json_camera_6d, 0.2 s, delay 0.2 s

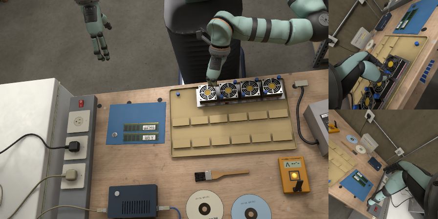R -156 -185 838, 20 38 90, -3 92 -38, 81, tips 13 -10 103, 18 89 104, 3 90 105. L 169 -95 1050, 20 38 90, 28 -90 32, 1, tips 13 -30 105, 13 -50 105, 6 -37 55. Camera 1900, -20 -38 -90
{"right": {"position": [-0.156, -0.185, 0.838], "rotation": [0.979, -0.046, -0.197, -0.033, 0.925, -0.379], "gripper": 0.081, "thumb": [0.013, -0.010, 0.103], "index": [0.018, 0.089, 0.104], "middle": [0.003, 0.090, 0.105]}, "left": {"position": [0.169, -0.095, 1.050], "rotation": [-0.939, -0.191, 0.287, 0.282, -0.904, 0.320], "gripper": 0.001, "thumb": [0.013, -0.030, 0.105], "index": [0.013, -0.050, 0.105], "middle": [0.006, -0.037, 0.055]}}

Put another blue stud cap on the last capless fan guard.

{"right": {"position": [-0.155, -0.185, 0.838], "rotation": [0.979, -0.045, -0.196, -0.033, 0.924, -0.381], "gripper": 0.081, "thumb": [0.013, -0.010, 0.103], "index": [0.018, 0.089, 0.104], "middle": [0.003, 0.090, 0.105]}, "left": {"position": [0.171, -0.095, 1.051], "rotation": [-0.939, -0.190, 0.286, 0.280, -0.906, 0.318], "gripper": 0.000, "thumb": [0.014, -0.037, 0.103], "index": [0.014, -0.043, 0.103], "middle": [0.005, -0.037, 0.054]}}
